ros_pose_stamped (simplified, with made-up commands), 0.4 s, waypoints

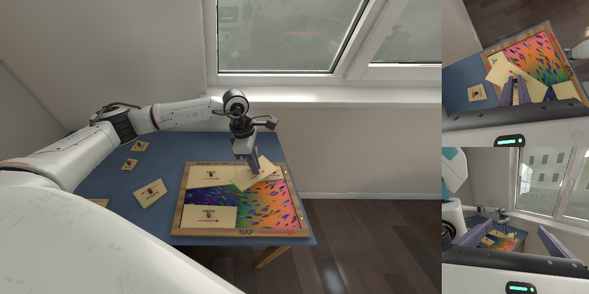R 254 -394 469, 58 80 -13, 80 -59 -8, 128. L 490 67 86, 6 -35 -93, -99 -16 0, 12. Base. Head 26 46. Camera 142 35 533, 62 31 -72, 44 -90 0
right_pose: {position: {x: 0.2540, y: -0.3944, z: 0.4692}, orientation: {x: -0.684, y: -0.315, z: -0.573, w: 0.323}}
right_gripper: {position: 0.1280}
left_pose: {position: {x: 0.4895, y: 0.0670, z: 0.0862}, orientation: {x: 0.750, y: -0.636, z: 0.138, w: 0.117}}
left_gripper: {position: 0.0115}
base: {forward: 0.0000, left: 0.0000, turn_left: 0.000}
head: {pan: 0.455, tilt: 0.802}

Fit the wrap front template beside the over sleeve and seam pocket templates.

left_pose: {position: {x: 0.4788, y: 0.0343, z: 0.0806}, orientation: {x: 0.621, y: -0.762, z: 0.114, w: 0.141}}
left_gripper: {position: 0.0000}
head: {pan: 0.453, tilt: 0.799}
